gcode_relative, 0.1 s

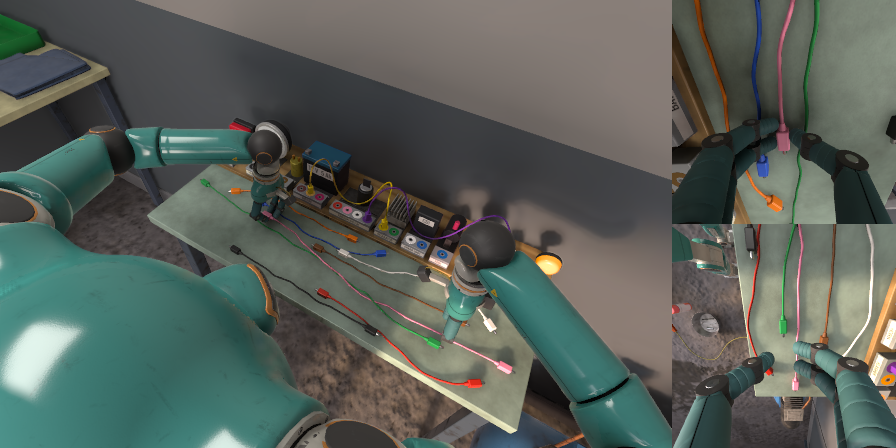R 375 -293 106, 0 -9 -100, 100 4 -1, 20, tips 0 -19 145, 12 18 147, -12 18 146. L 469 209 20, 2 10 -100, -99 15 -1, 11, tips 0 14 144, 12 -14 145, -12 -14 146. Base. Camera 12 -221 729, 57 29 -77, 50 -86 5

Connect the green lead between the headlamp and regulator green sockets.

T2 G91 G1 X0.0 Y0.0 Z0.0 A0.0 B0.0 C0.0 S20.1
